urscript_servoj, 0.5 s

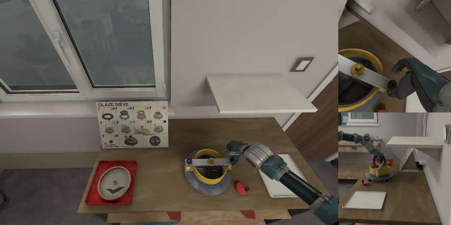R joints 2 60 -25 106 29 -51 44, 476 -334 150, -1 -1 -100, 99 -11 -1, 51, tips 13 11 124, 24 77 125, 7 77 125, -10 40 66, -21 39 60. Torso joints 856. Base. Camera 132 -10 820, 71 -3 -71, -4 -100 0
servoj([0.0318, 1.0393, -0.4291, 1.8418, 0.5016, -0.8851, 0.7616])
rq_move(120)
set_thumb([0.013, 0.011, 0.124])
set_index([0.024, 0.077, 0.125])
set_middle([0.007, 0.077, 0.125])
set_ring([-0.010, 0.040, 0.066])
set_little([-0.021, 0.039, 0.060])
set_torso([0.856])
set_base([0.000, 0.000, 0.0000])

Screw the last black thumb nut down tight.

servoj([0.1274, 1.0085, -0.4532, 1.7311, 0.5687, -0.8601, 0.6658])
rq_move(146)
set_thumb([0.015, 0.022, 0.124])
set_base([0.000, 0.000, 0.0017])
